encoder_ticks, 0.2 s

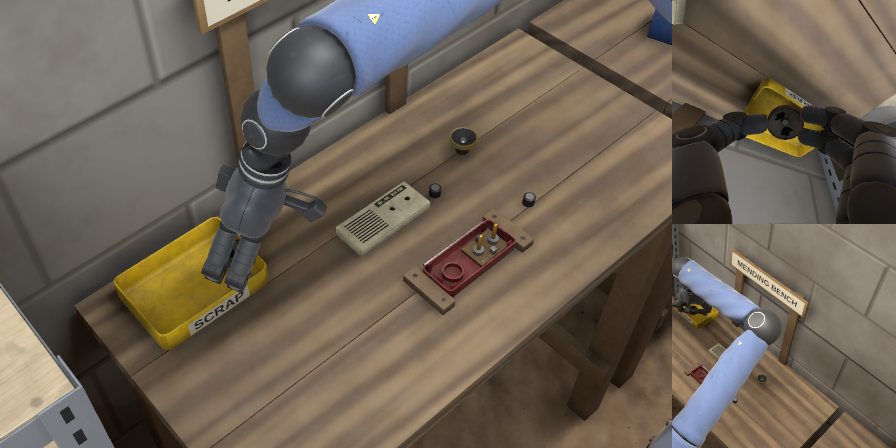R joints 120 -2 -98 95 -69 16 68, 677 313 942, 20 18 -96, -56 83 4, 36, tips 0 -30 158, 15 28 160, -15 29 160. Torso joints 460. Base. Camera 43 625 1820, 52 -39 -76, -63 -78 -3
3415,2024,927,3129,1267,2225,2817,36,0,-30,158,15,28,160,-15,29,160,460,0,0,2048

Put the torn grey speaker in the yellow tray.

3420,1937,895,2967,1206,2358,2773,21,0,-24,156,15,20,157,-15,24,158,460,0,0,2048
